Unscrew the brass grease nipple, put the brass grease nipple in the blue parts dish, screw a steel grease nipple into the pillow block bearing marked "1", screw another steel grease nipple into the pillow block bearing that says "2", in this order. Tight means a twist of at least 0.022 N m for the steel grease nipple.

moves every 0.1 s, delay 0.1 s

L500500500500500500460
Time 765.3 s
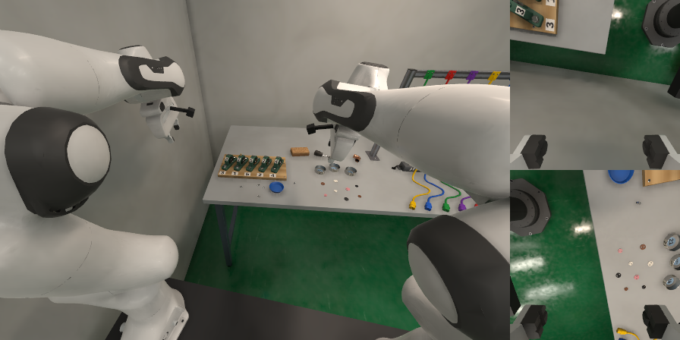C539 R567598396490599511527492596080e563538271 L423593419516599505507504400080e426530297

L504504505502511501460
L511509513504529502460
L517514518505540503500
L517515519506543504500
L517514518506544504461
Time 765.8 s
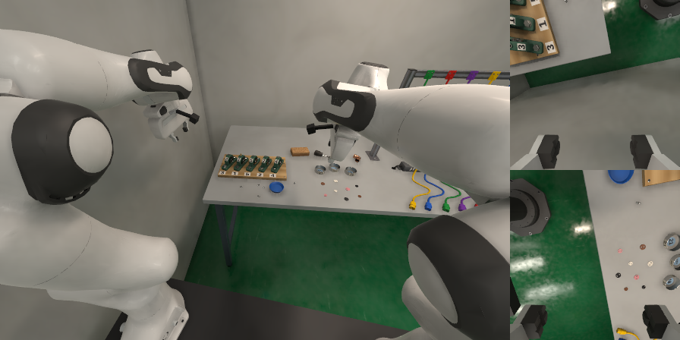C539 R567598396490599511527492596080e563538270 L428597425515599504461510408048e424530302

L518514519506544503500
L518514520506543503500
L517514519505543503500
L517514519505543503500
L517515519505544503500
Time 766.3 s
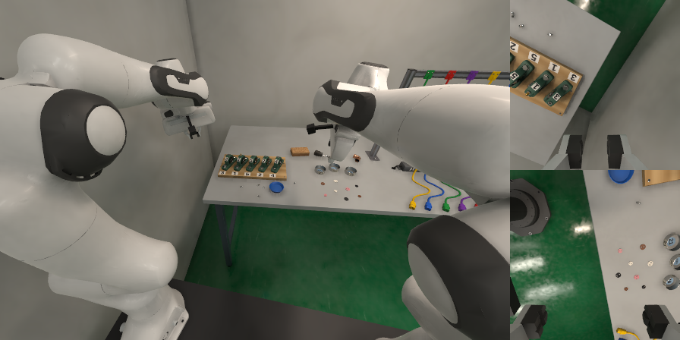C539 R567598396490599511527492596080e563538271 L437604435512599503405512470020e423531314

L517514519505544503500
L518515519504543503500
L517515519504543502500
L518514519504544502500
L518514519504544502500
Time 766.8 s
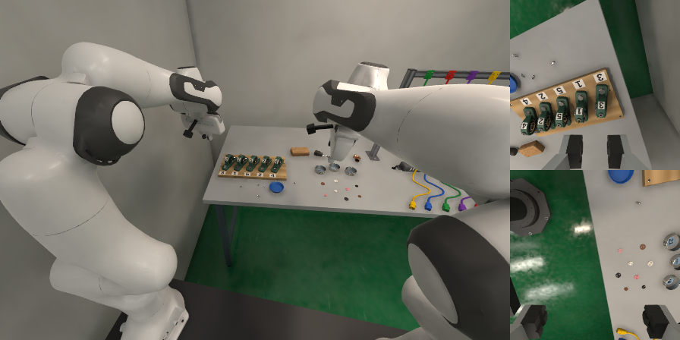C539 R567598396490599511527492596080e563538271 L447612446509600503415506553020e424534327

L518515519503544503500
L516515519503543503500
L518515519503543502500
L518514520503544502500
L517515520502544502500
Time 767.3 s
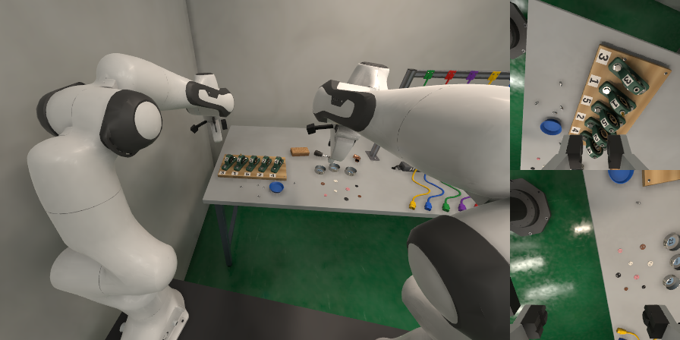C539 R567598396490599512527491596080e563538271 L457620456506600502484499599020e426539341

L517515520502544502500
L518515520502544501500
L518515519501543501500
L517515519501543502500
L518515520501544502500
